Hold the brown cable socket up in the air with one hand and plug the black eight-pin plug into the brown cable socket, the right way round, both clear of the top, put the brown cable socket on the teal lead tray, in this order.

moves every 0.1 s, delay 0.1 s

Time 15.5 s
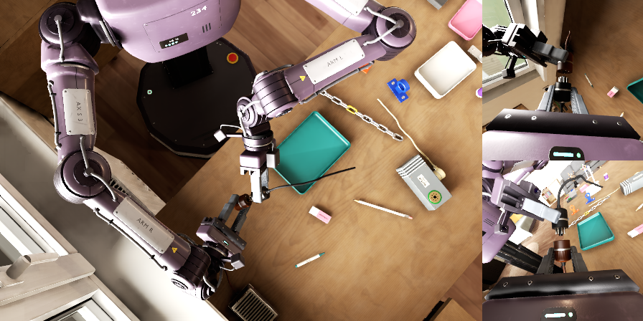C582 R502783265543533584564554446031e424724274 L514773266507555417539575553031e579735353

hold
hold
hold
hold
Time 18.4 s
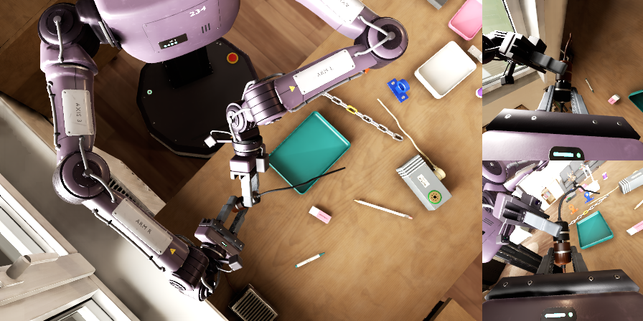C582 R501784264544533584564555446031e424724274 L508778264507553416538577552031e577738350

L495502501500500499500
L495503499502505506500
L497502501501501501500
L497500503500496494500
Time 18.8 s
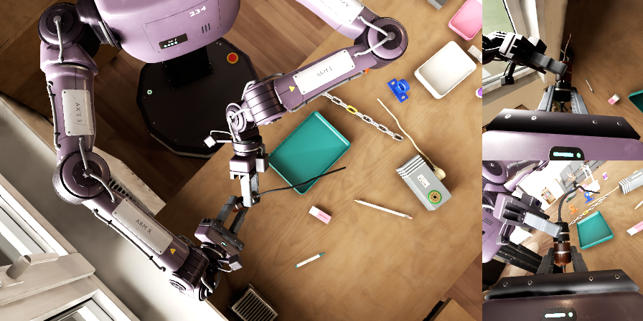C582 R501784264543533584564555446031e424724274 L508778264507553416537577552031e577738350

L496501501501500499500
L495503499502506507500
L497502501500502502500
L498500503499496494500
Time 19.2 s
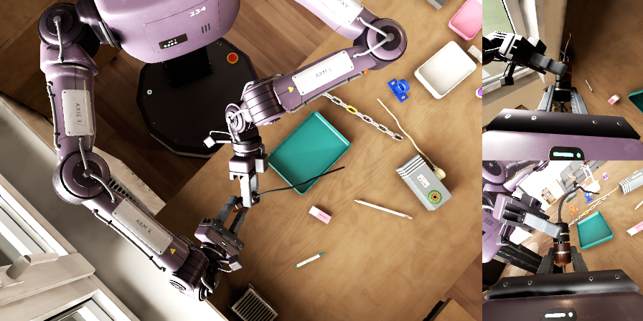C582 R501784264543533584564555446031e424724274 L508779264506554416537577552031e577738350

L496501501501500499500
L495503499502505506500
L497502501500501502500
L497500503499496494500
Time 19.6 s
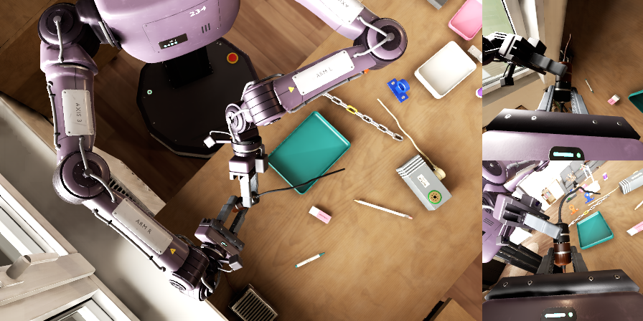C582 R501784264544533584564555446031e424724274 L508779263507554416538577552031e576738349

L496501501500498496500
L495501499501502502500
L497501501501503503500
hold
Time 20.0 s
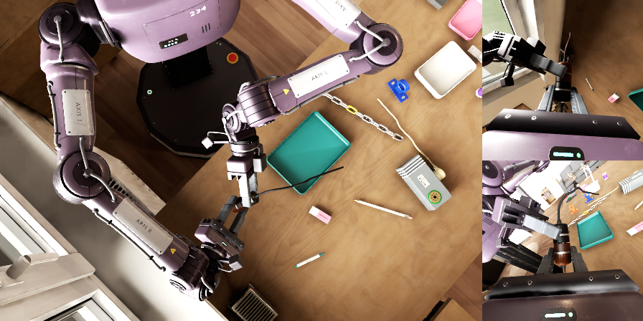C582 R501784264543533584564554446031e424724274 L508778264510553416539576552031e574738347

L497501502500501501500
hold
hold
hold
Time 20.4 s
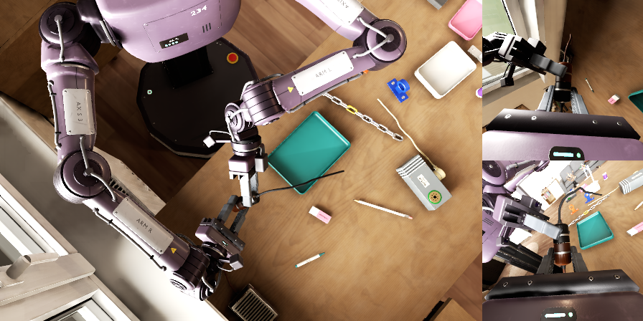C582 R502784264543533584564554446031e424724274 L508778264509553415538576552031e575738347

L497502501501503504500
L496502500502504505500
L496502501501499498500
L495501502499495493500
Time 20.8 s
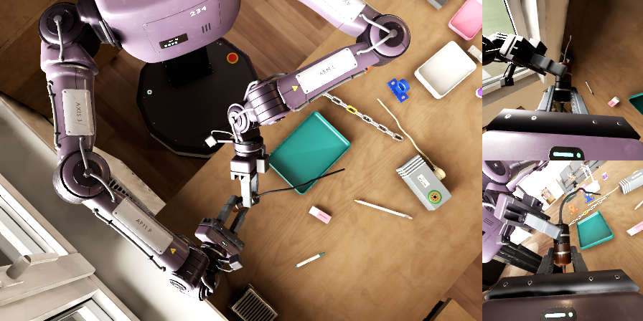C582 R501784264543533584564555446031e424724274 L508779264505554416537577552031e577737350

L494503500500500499500
L494504499502506506500
L497502502501501502500
L496501503499496495500
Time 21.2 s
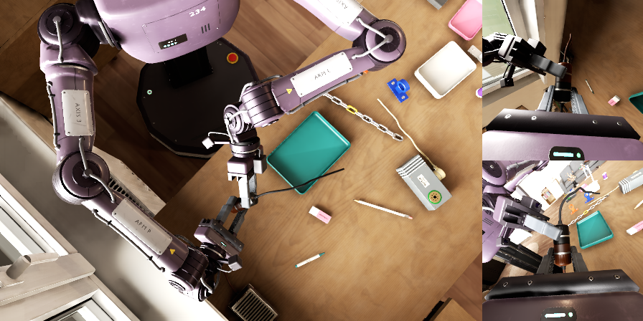C582 R501784264544533584563555445031e424724274 L507779263507553416538577552031e575738347

L494502500500498497500
L494502499501502502500
L496501501501503503500
hold
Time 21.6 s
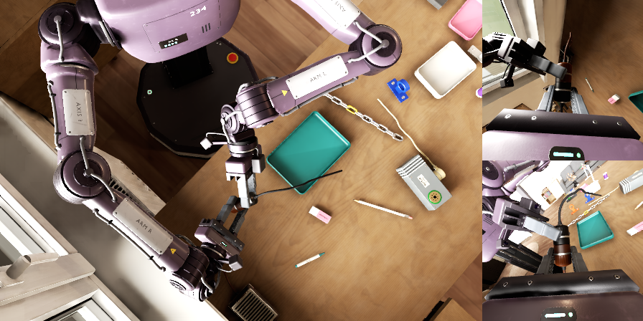C582 R501784264543533584564555446031e424724274 L507779263510553416539576552031e573739346

L496501502
hold
hold
hold
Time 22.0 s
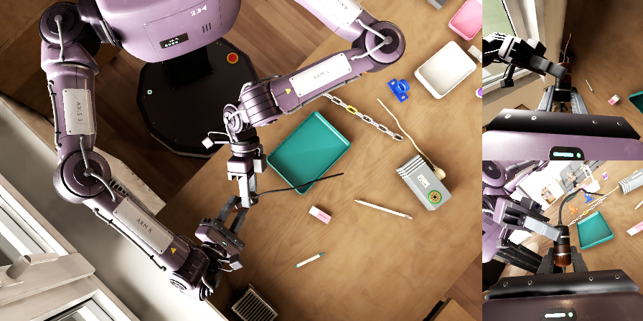C582 R501784264543533584564555446031e424724274 L507779263509553415538576552031e574738346

L498499502
L501497503
L502497504
L502497503
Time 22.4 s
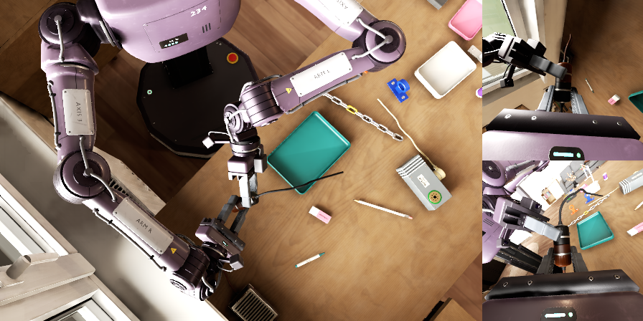C582 R502783265543533584564555446031e424724274 L508778264509553416538576552031e575738347

L502497502
L502497502
L501497502
hold
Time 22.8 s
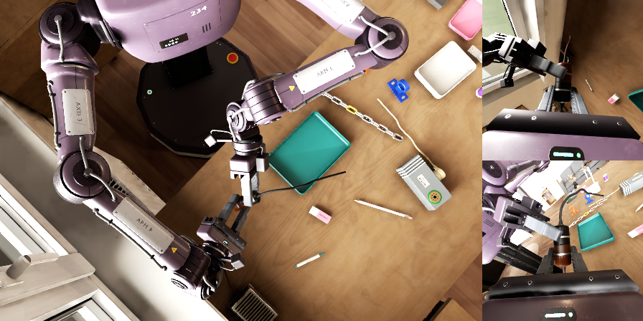C582 R503783265544532584564554446031e424724274 L508778264508553416538576552031e576737348

hold
L499499501
hold
L500498502
hold
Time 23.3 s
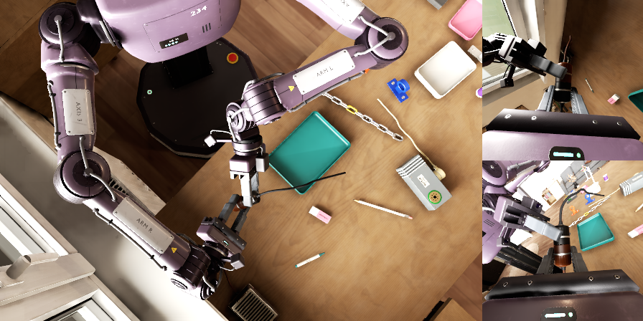C582 R502783265543532584564554446031e424724274 L508778264508553416538576552031e575737348

L500498502500500500523
hold
hold
hold
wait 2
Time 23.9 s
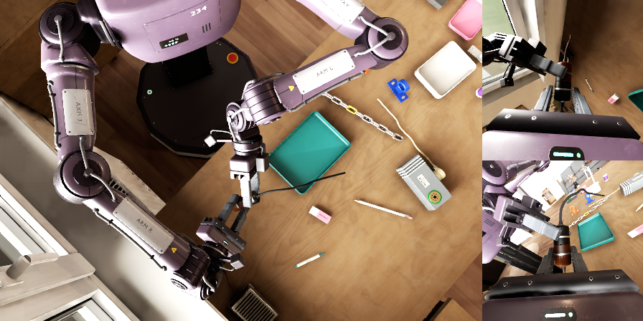C582 R502783265543532584564554446031e424724274 L508778264508553416538576552046e575737348

hold
L499495508
L499489516
L500483524e501490498
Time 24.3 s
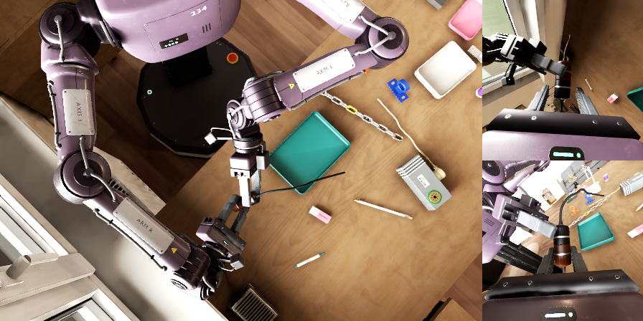C582 R502783265543532584564554446031e424724274 L508777266508553416538576552054e576737348

L503479531500499501500e501473498
R505500506498500499500 L516479529499496503500e510462510
R513503511495499498500 L533481524499492504500e519461528
R523506516491499497500 L545483518499490506500e526471545
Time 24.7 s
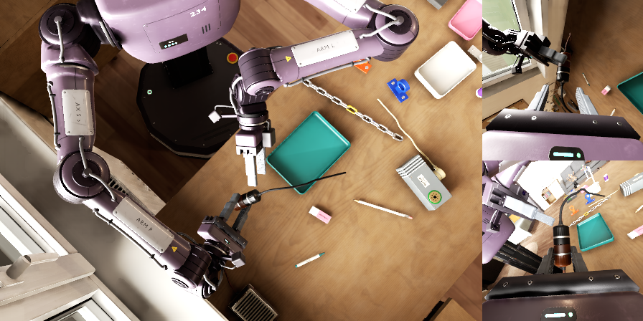C582 R504784266543534584565552445031e424725274 L513769278510552415534578552054e577727350

R531508521488499496500 L549485513498490507500e527486555
R536510525487498495500 L550488511498490506500
R539510526486498494500 L549486510498490506500
R540511527485498494500 L549487510498489507500
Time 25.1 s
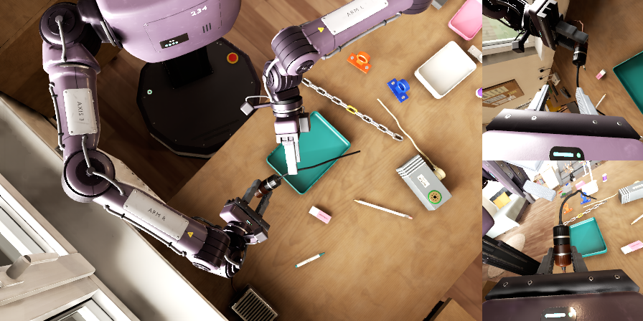C582 R518788275543545578570537439031e426725274 L535762283518552416518582554054e588720372

R540511528484498493500 L548488511498489507500
R540511528484498493500 L548487511498490506500
R540512527484499494500 L549487510498490506500
R535518524484498497500 L549487509498490506500
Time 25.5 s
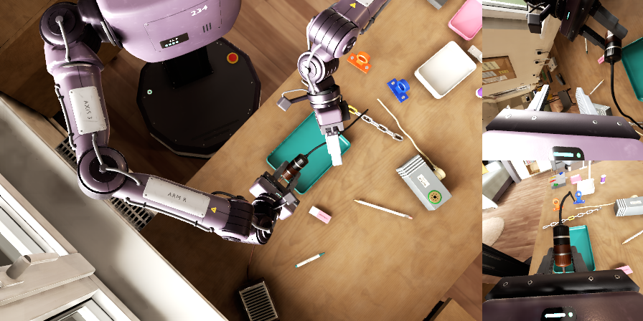C582 R536793287546558567575515436031e433726276 L557757288526551418500585553054e591723397

R528526519483498500500 L548487509498490506500
R519533513483499503500 L547488510498490506500
R509538507485499507500 L547487510498490506500
R501541502486500510500 L543488509499491506500
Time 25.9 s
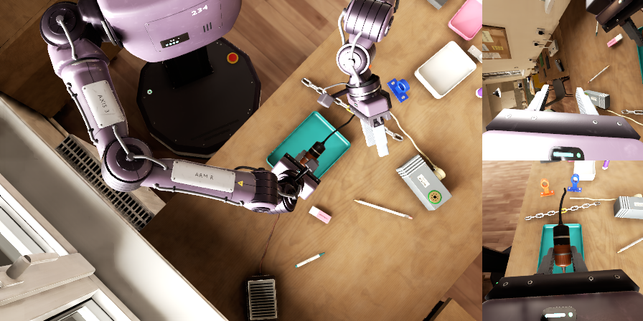C582 R548806295543574552577500436031e445726280 L580752292533552421484585549054e589725413

R498543499486500511500 L537490508499492505500
R497539499488500510500 L528492506499493504500
R497533499490500508500 L519494505499495503500
R497525499493500505500 L510495503
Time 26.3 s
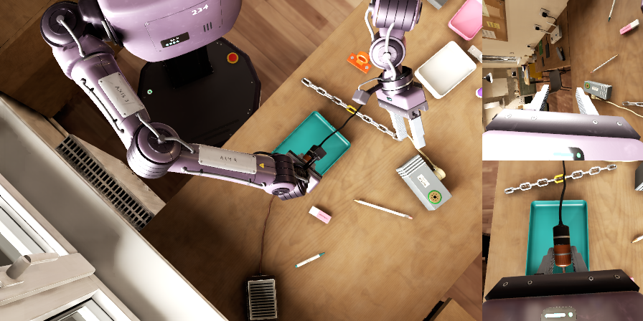C582 R548826295529589535577500436031e459729289 L596748296538553425471584545054e587726419

R498518500496501503500
R498511500
R498506500499500501500 L498499500
R498503500
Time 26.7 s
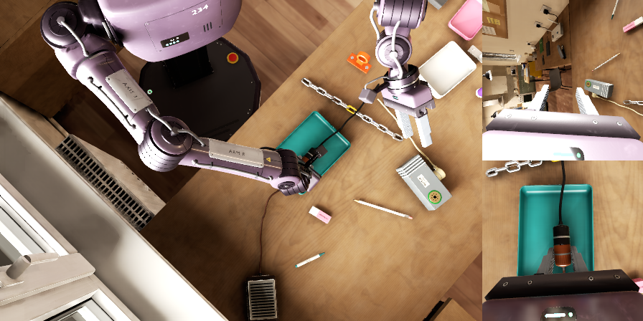C582 R548832294526592531577500436031e462732292 L597748296539553425471584545054e587726419

hold
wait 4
R498499501 L497499500
hold
hold
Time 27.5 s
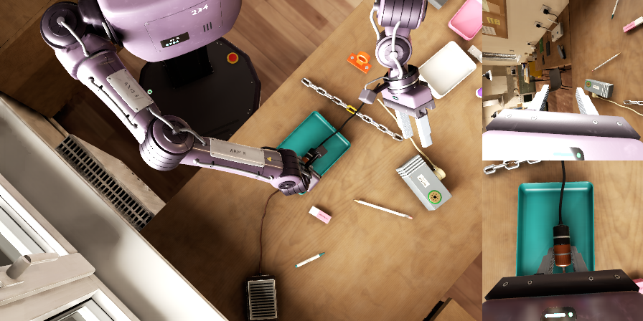C582 R548833294525592531577500436031e462732292 L597748296538553425471584545054e587726419

hold
R498500500500500499520
hold
hold
hold
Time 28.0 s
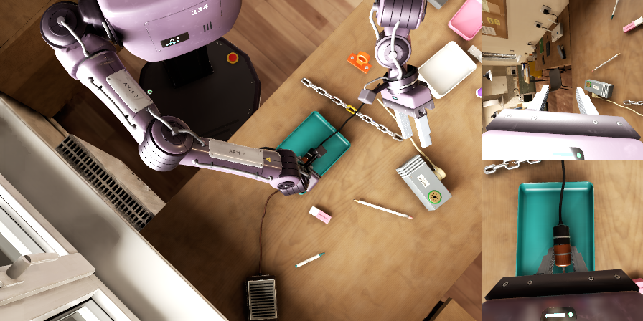C582 R548833294526592531577500436031e462732291 L597748296539553425471584545054e587726419

R499499501
hold
hold
R498493501
R498484500
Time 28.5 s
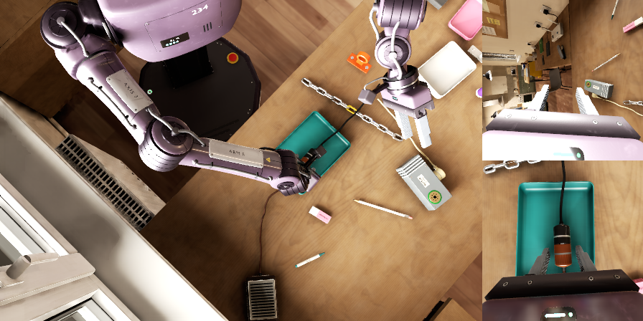C582 R547833294526591531577500436051e462732291 L597748296538553425471584545054e587726419

R497476499
R496469498
R496464498
R495459497
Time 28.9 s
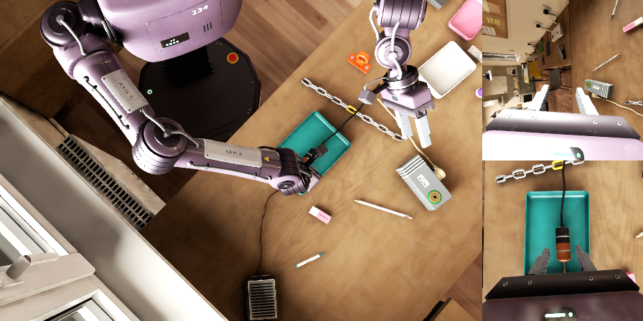C582 R547823294526591531577499436051e459726289 L597748296538553425471584545054e587726419

R494458496
R494458495e494481499
R495462496
R495467498
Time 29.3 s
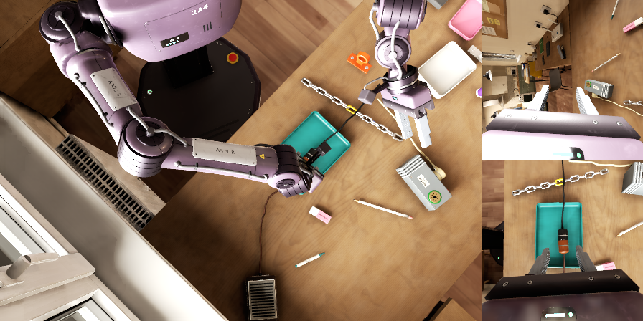C582 R545805291526592530577499436051e455715287 L597748296538553425471584545054e587726419

R496474498
R496481499
R497489499
hold
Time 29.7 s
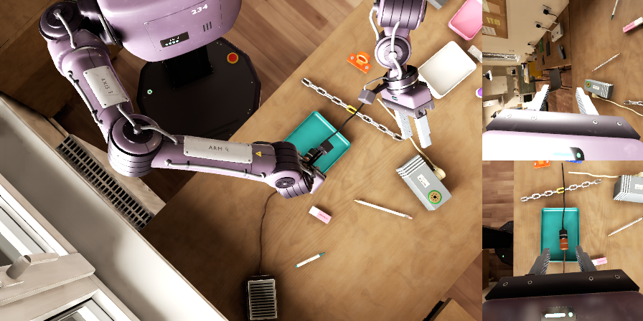C582 R544794290526591531577500436051e452709287 L597748296538553425471584545054e587726419

hold
hold
hold
hold
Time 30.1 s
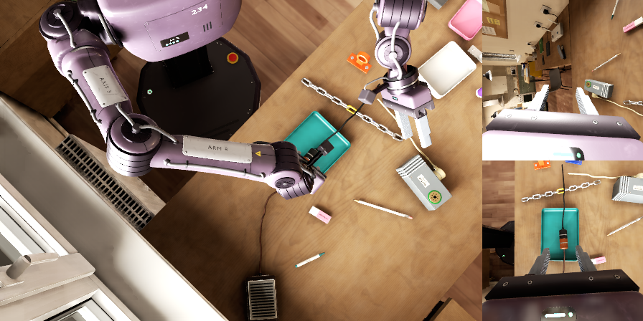C582 R544793290526591531577500436051e452708287 L597748296539553425471584545054e587726419

hold
hold
hold
hold
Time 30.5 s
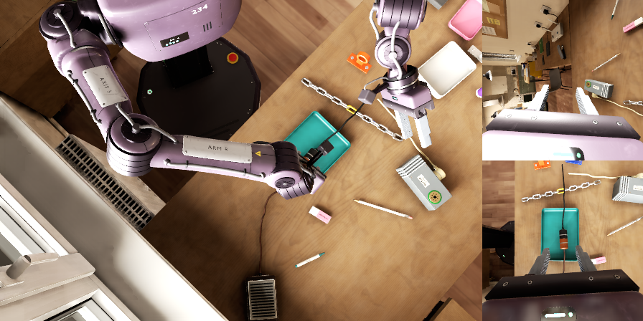C582 R544793290526591531577500436051e452708287 L597748296539553425471584545054e587726419

done
